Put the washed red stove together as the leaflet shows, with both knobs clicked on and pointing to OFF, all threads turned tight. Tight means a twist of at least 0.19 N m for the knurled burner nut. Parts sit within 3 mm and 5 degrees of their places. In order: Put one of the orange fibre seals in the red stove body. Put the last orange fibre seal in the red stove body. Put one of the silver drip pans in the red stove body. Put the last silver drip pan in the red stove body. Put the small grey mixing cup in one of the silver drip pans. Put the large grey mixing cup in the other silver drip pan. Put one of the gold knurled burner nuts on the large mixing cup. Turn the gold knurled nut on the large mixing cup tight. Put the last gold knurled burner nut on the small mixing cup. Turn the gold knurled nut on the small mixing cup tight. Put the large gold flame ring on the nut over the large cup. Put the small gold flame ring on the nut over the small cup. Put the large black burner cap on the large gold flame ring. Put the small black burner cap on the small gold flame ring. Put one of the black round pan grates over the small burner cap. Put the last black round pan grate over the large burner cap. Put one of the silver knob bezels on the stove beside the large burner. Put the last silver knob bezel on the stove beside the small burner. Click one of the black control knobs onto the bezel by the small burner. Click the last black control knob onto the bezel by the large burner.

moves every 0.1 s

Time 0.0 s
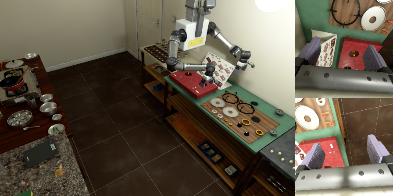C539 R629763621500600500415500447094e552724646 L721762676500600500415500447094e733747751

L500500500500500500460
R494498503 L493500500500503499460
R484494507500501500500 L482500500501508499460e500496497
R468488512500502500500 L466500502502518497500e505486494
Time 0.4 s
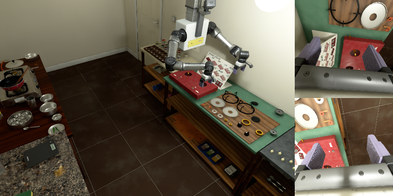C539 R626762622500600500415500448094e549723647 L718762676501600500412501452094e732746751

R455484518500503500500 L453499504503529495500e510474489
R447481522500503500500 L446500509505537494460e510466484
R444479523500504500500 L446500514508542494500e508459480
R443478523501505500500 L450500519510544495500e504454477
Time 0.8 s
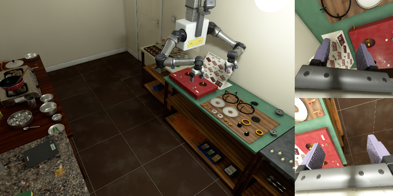C539 R606754630500600499412500452094e527718653 L697762679511599504401511500057e736733744

R443479524501505500500 L453499523511545495500e500451475
R443479524501506500500 L455499529512545496500e494450473
R443479524500506500500 L457499534513545496500e489447472
R443478524500506500500 L460499538514542497500e484451473
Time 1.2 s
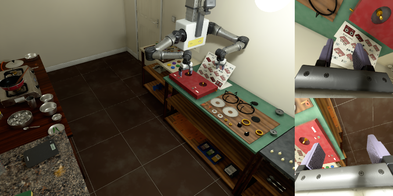C539 R579744641500600499408500460094e504708666 L676762693524596510427511567044e734712733

R443478524501506500500 L462499542514538497500e481466476
R442478523501506501500 L469499540512530498500e480476480
R442479523500505501500 L477500531509520499500e486484486
R444479523500505500500 L488499518505510500500e491491492
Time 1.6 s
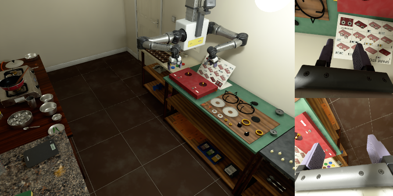C539 R555735651500600499405500468094e486692688 L665762707531594514457501590044e727701725

R444479524500505500500 L495500508e496498497
R444479523500505500500 Le500501500
R446480522501504500500
R454483519501503500500e492487554
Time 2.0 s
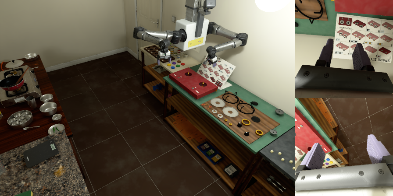C539 R532726660500600500403500474094e477680717 L664762708531594514458500591044e726701724

R467487514e496494538
R481493508
R492497503
hold
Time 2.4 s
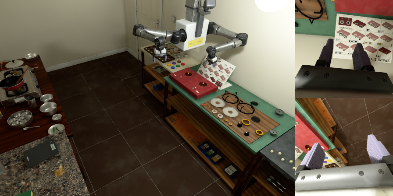C539 R525724663500600500403500475094e475678728 L664762708531594514458500591044e726701724

hold
hold
B499500498
B498500493
B496500485
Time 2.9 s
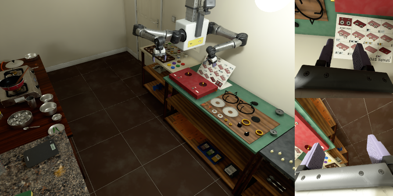C539 R524724664500600500403500475094e475678730 L664762708531594514459500591044e725701724

R500500500 B494500476
B491500468
B489500462
B487499455
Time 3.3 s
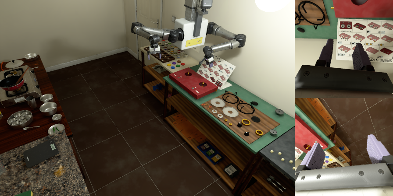C539 R511724677500600500401500485094e470678744 L654762707533594511469500595044e719701717

B484498448
B482497441
B480497436
B478496431
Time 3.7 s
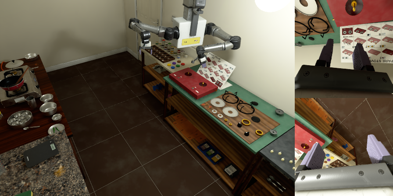C539 R490724702500600500400500503094e462678774 L637762706534594505486500599044e703701706

B477494427
L499500500 B475491422
B474490419
B473488417
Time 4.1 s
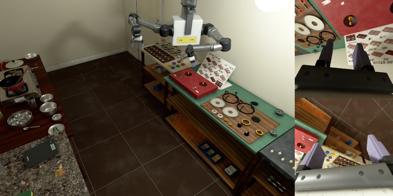C539 R468724740500600500403500526094e458678816 L612762711534594497509500600044e678700695

B474486415
B474484413
B475482413
B476481414
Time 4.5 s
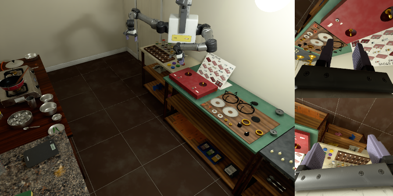C539 R452724785500600500413500549094e461678861 L584762721532594489533500594044e644700690

B477480414
B480479416
B482478419
B484479422
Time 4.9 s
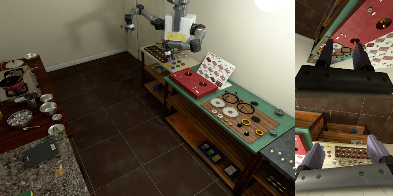C539 R445724830500600500427500569094e472678902 L557762736529594481555500583044e608701691

B486479425
B489480430
B491482435
B492484441
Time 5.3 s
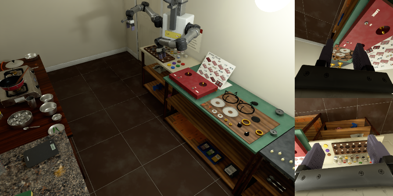C539 R446724866500600500442500582094e488678932 L536762751524594476571500571044e577700698

B494485447
B496486453
B497489460
B497491468
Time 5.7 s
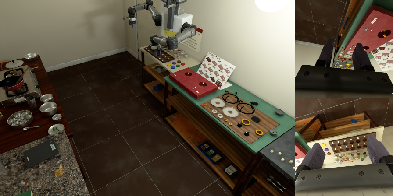C539 R449724888500600500454500589094e501678950 L524762762521594473579500561044e556700705

B498493476
B499495483
B500498490
hold
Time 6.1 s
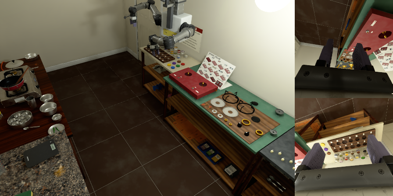C539 R451724895500600500458500591094e507678956 L521762766520594472582500557044e548700708

hold
hold
hold
hold
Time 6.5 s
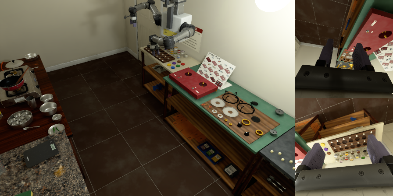C539 R451724895500600500457500590094e507678955 L521762766520594472582500557044e548700708

R500504500e500503500 L500503500e500503500
R500509500e500509500 L500509500e500509500
R500516500e500517500 L500517500e500517500
R500522500e500522500 L500522500e500522500
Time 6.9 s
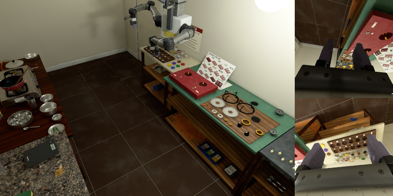C539 R451729895500600500457500591094e507681955 L521767766520594472582500557044e548704708

R500527500e500523500 L500527500e500525500
R500527500e500522500 L500527500e500525500
R500524500e500522500 L500524500e500524500
R500522500e500522500 L500521500e500522500
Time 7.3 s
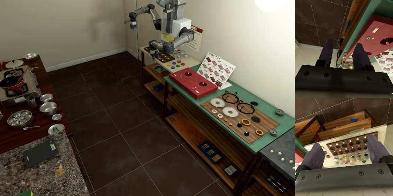C539 R451740895500600500457500590094e506691955 L521778766520594472582500557044e548715708

R500521500e500522500 L500521500e500521500
R500521500e500522500 L500521500e500521500
R500522500e500522500 L500522500e500522500
R500523500e500522500 L500523500e500523500
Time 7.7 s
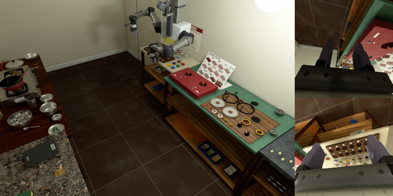C539 R451748895500600500457500591094e506700955 L521786766520594472582500557044e548724708

R501522500e500522500 L500522500e500522500
R500520500e500521500 L500520500e500521500
R500520500e500521500 L500520500e500520500
R500519500e500521500 L500519500e500520500
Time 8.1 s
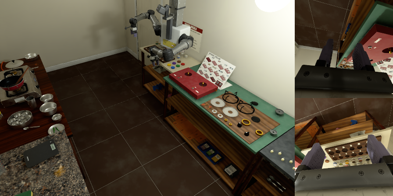C539 R451757895500600500457500591094e506709955 L521795766520594472582500557044e548733708

R500515500e500521500 L500515500e500517500
R500508500e500514500 L500508500e500510500
hold
hold
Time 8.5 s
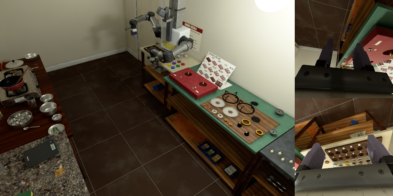C539 R451761895500600500457500591094e507715955 L521799766520594472582500557044e548737708

hold
hold
L500501500
L504502496
L512503488
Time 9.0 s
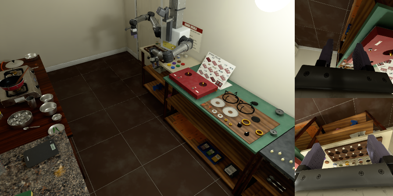C539 R451761895500600500457500591094e506715955 L521799766520594472582500557044e549737708

L523505477
L534508467
L541510460
L544510457
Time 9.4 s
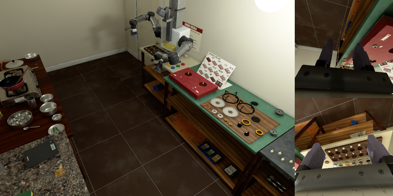C539 R451761895500600500457500591094e507715955 L532802755520594472582500557044e564738697

L545510456
L544510456
L545510456e571495482
L545510456
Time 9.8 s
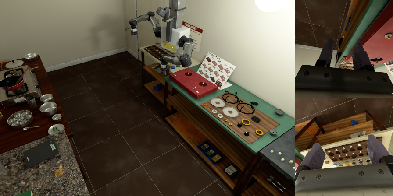C539 R451761895500600500457500591094e507715955 L553806735519594472582500557044e593738687

L545510456
L544510456
L544511457
L544511457
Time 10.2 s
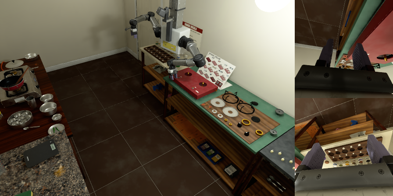C539 R451761895500600500457500591094e507715955 L572811716520594472582500557044e626737688

L544510456
L545510456
L545510456500501500500
L545510456
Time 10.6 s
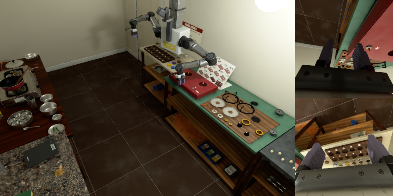C539 R451761895500600500457500591094e507715955 L588815700520594472582500557044e655739698

L544510456
L544510456
L544510456
L544510456
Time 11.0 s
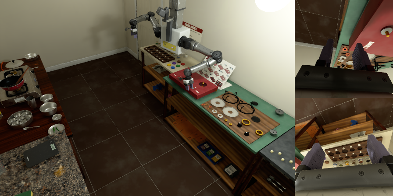C539 R451761895500600500457500591094e507715955 L610820680519594472582500557044e672740710

L544510456
L544509455
L543511456e507502508
L541513458
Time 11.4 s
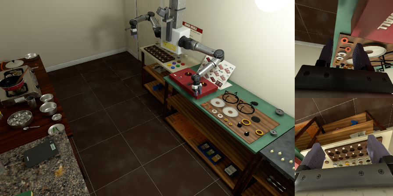C539 R451761895500600500457500591094e507715955 L626823664519594472582500557044e677739716

L532516467499500500500
L520518478
L509515489
hold
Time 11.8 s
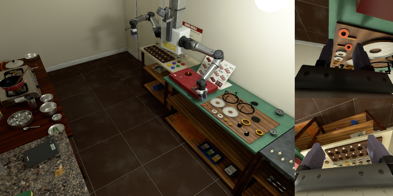C539 R451761895500600500457500591094e507715955 L639831651519594472582500557044e675740713

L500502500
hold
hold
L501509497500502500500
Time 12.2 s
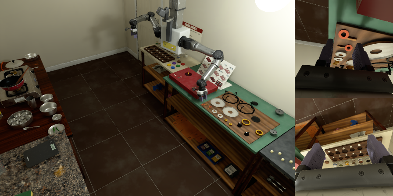C539 R451761895500600500457500591094e506715955 L639831651519594471583500556044e675740713

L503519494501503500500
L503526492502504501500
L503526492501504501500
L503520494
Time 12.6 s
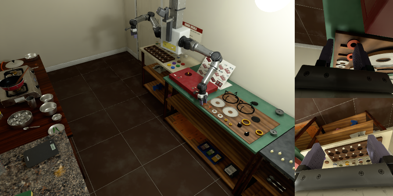C539 R451761895500600500457500591094e506715955 L641842648517594472586500552044e669741708

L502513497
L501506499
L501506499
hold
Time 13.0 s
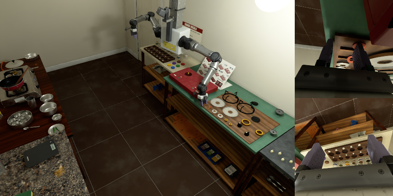C539 R451761895500600500457500591094e506715955 L641843648518595473585499552045e667741706

hold
L500497502
L500489505500500502500
L505480510509500507500
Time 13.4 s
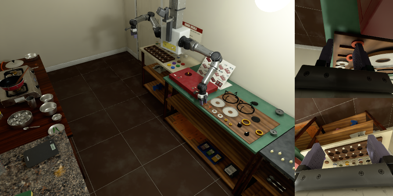C539 R451761895500600500457500591094e506715955 L641840649516595475585499552044e669741708

L511476514518500512500e520491516
L514480514519500512500
L512486511515500510500
L506494507508501506500
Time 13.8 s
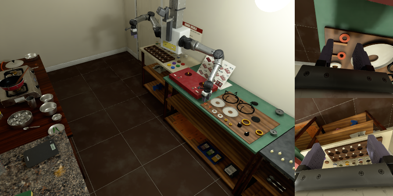C539 R451761895500600500457500591094e507715955 L646832654501600498585500552044e675738714

hold
L499500500501500500500
hold
hold
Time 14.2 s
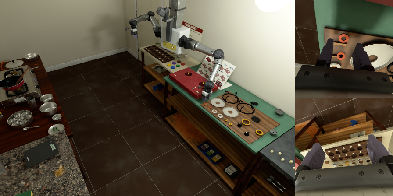C539 R451761895500600500457500591094e506715955 L646832654500600500586500552044e676738714

L500509501
L500519502
L499525501
L499525500
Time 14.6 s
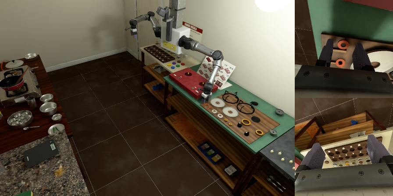C539 R451761895500600500457500591094e506715955 L646840655500600500586500552044e672739711

L500520500
L500513500
hold
hold
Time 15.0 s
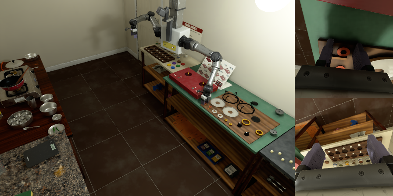C539 R451761895500600500457500591094e506715955 L646845655500600500586500552044e669740708

hold
L500500500500500500478
hold
hold
hold
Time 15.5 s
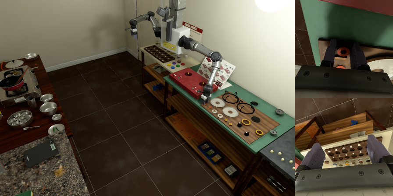C539 R451761895500600500457500591094e506715955 L645845655500600500586500552029e669740708

hold
hold
L500495500
L500487500500500500494
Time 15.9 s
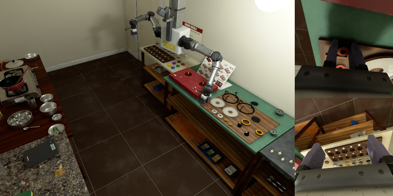C539 R451761895500600500457500591094e506715955 L645843655500600499586500552027e669740708

L501475505
L502463513500501500500
L504459527501502500500
L505463542501503500500
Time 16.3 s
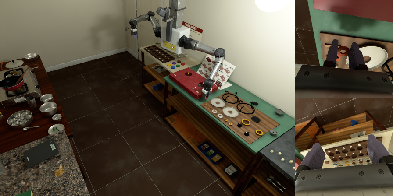C539 R451761895500600500457500591094e506715955 L646829662500600500587500550027e679737718

L505469553501504500500
L506475558500505500500e532489549
L507480560501506500500
L507483562501506500500
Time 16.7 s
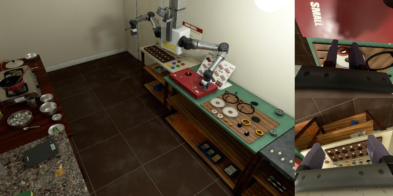C539 R451761895500600500457500591094e507715955 L649818686501600499590500543027e693732738

L507483562501505500500e519481548
L507484563501505500500e517483552
L506488562501505500500e513483550
L506493560501504500500e508483546
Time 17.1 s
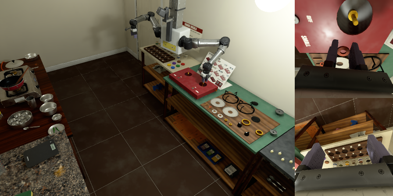C539 R451761895500600500457500591094e506715955 L651812712501600500593499537027e700724759

L505502547e505489534
L503514526e502501513
L501517509e501506499
hold
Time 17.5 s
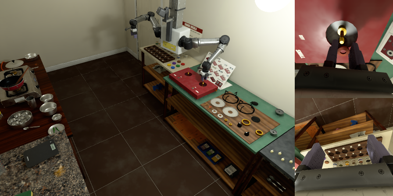C539 R451761895500600500457500591094e507715955 L652817722501600500593499536027e701723767

L500502500
hold
hold
L498508499
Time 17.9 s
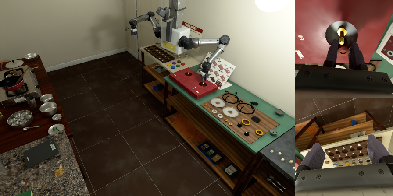C539 R451761895500600500457500591094e506715955 L652817722501600500593499536027e701723767

L496516499
L497519500e500512490
L498517500e500512493
L500519500e499512491
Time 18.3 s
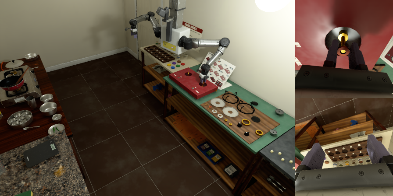C539 R451761895500600500457500591094e506715955 L651824722501600500593499536027e701727763

L500521500e499512490
L500525500e499513489
L500526500e498515488
L500521500e498513490
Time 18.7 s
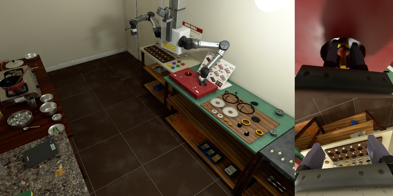C539 R451761895500600500457500591094e506715955 L651835722501600500593499536027e700733758

L500514500
L500508500
hold
hold
L500500500
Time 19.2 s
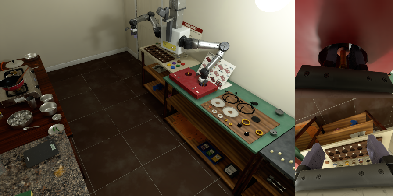C539 R451761895500600500457500591094e506715955 L651837722501600500593499536027e700735756

hold
hold
hold
L500500500500500500510
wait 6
